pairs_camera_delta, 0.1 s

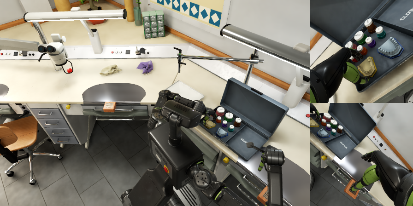R 556 292 1051, 6 70 71, 63 -58 52, 96, tips 15 -12 123, 21 106 124, 4 106 125, -13 107 122, -28 104 102. L 397 133 1512, 6 70 71, -86 39 -31, 65, tips 15 -7 124, 24 -87 125, 6 -87 125, -10 -40 66, -21 -39 60. Base. Camera 1235, -6 -70 -71

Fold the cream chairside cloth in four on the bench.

R: position x=+0 y=+0 z=+0 | L: position x=-3 y=-15 z=-11 rotation rx=+0.0 ry=+0.0 rz=+0.0 grip=-1 thumb thumb_x=+0 thumb_y=+0 thumb_z=+0 index index_x=+0 index_y=+0 index_z=+0 middle middle_x=+0 middle_y=+0 middle_z=+0 ring ring_x=+0 ring_y=+0 ring_z=-1 little little_x=+0 little_y=+0 little_z=-1 | base forward=+0 left=+0 turn_left=+0.0
